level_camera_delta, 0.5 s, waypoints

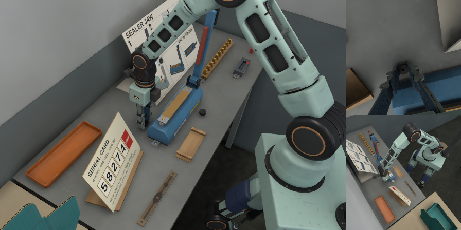R -38 813 739, 0 100 1, 48 -1 88, 24. Base. Camera 841, 6 72 69, 100 -8 0

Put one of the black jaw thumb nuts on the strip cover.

R500464500500500500490 B500500500
